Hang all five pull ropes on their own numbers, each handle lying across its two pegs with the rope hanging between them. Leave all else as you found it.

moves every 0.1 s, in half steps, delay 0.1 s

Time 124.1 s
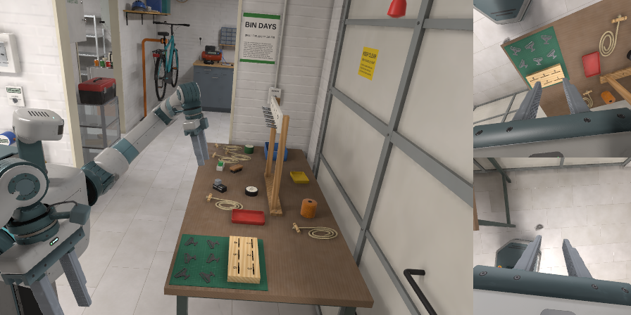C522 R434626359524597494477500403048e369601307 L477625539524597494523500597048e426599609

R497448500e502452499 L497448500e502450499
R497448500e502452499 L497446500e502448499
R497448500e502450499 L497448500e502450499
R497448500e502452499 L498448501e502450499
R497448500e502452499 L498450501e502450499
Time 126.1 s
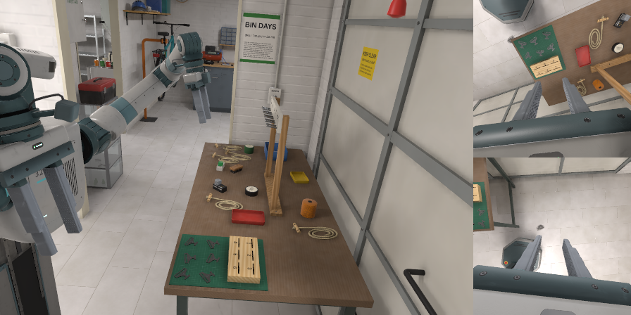C522 R434584359524597494477500403048e369560307 L477584538524597494523500597048e426558609

R497448500e502450499 L496450501e503448500
R497454500e499450498 L497452500e501450502
R497462500e497458497 L497460500e501456502
R497472500e499470498 L497472500e503468500
R497482500 L497482500e503482500
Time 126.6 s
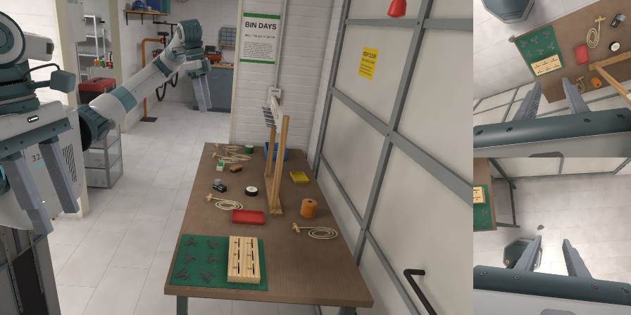C522 R434574359524597494477500403048e369549307 L477574538524597494523500597048e426547609

hold
hold
hold
hold
B500502500
B500506501
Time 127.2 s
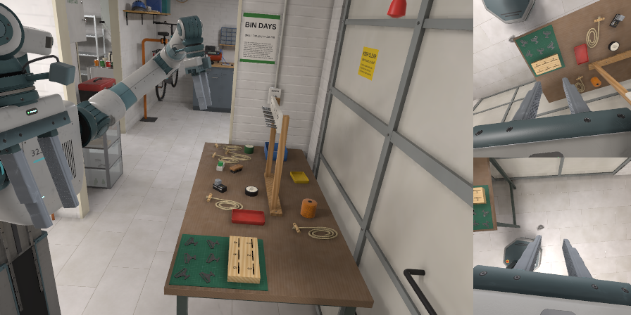C522 R434572358524597494477500403048e369547307 L477571538524597494523500597048e426545609

B500511502
B500517503
B500524504
B500530505
B500535506
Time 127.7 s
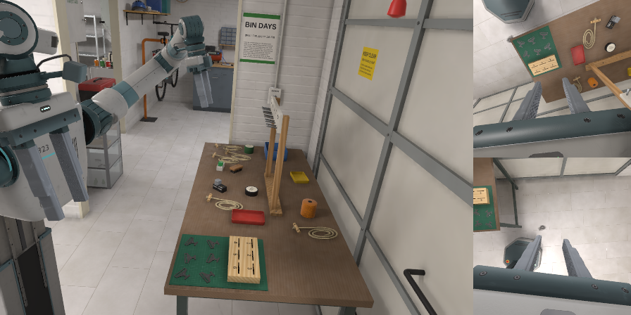C522 R436572364524597495477500403048e372547314 L478571544524597495522499597048e427545617

B500539507
B500544507
B500549508
B500553509
L498500507 B500557510
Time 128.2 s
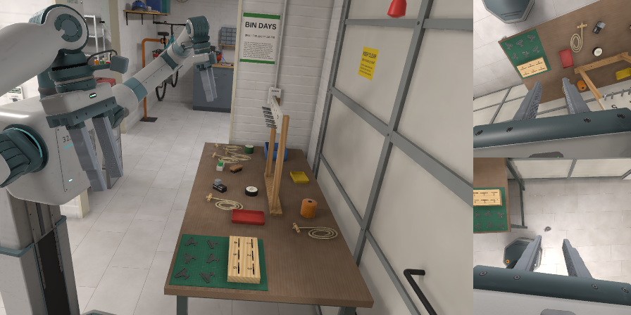C522 R445572390524597495480500402048e381547337 L481571572525597495520500598048e428545641

B500561510
B500564511
B500566511
B500568512
B499570512
